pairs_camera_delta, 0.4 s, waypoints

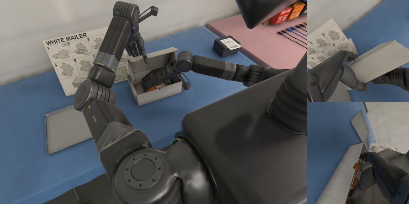R 16 -83 881, -10 25 96, -95 26 -17, 96, tips 15 -19 119, 21 113 120, 4 113 121, -13 114 118, -28 110 98. L -47 -199 760, 31 77 56, 30 47 -83, 96, tips 15 8 123, 21 -105 124, 4 -105 126, -13 -106 121, -28 -103 103. Base. Camera 1454, -6 -63 -77

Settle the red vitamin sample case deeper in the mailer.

R: position x=-2 y=+7 z=+25 rotation rx=-1.7 ry=+0.4 rz=-0.1 middle middle_x=+0 middle_y=-1 middle_z=+0 ring ring_x=+0 ring_y=+0 ring_z=+0 little little_x=+0 little_y=+1 little_z=+0 | L: position x=+0 y=+0 z=+0 rotation rx=-0.1 ry=+0.0 rz=+0.1 thumb thumb_x=+0 thumb_y=-2 thumb_z=+0 index index_x=+1 index_y=+0 index_z=+1 middle middle_x=+0 middle_y=+0 middle_z=+0 ring ring_x=+0 ring_y=+0 ring_z=+0 little little_x=+0 little_y=+1 little_z=+0 | base forward=+0 left=+0 turn_left=+0.0
